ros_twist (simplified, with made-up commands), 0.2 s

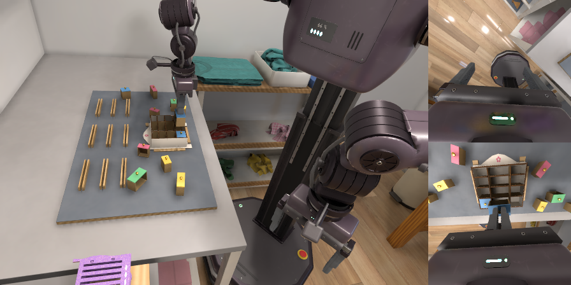R 278 -328 120, 0 1 -100, -55 -84 -1, 6. L 406 176 111, 0 0 -100, 0 -100 0, 110. Base. Camera 771 192 564, -63 -47 -62, -67 73 14

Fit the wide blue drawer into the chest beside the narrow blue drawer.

right_twist: {linear: {x: -0.011, y: -0.010, z: -0.028}, angular: {x: -0.04, y: 0.00, z: -0.08}}
right_gripper: {position: 0.000}
left_twist: {linear: {x: 0.002, y: 0.000, z: -0.001}, angular: {x: 0.00, y: 0.00, z: 0.00}}
left_gripper: {position: 0.110}
cmd_vel: {linear: {x: 0.000, y: 0.000}, angular: {z: 0.00}}
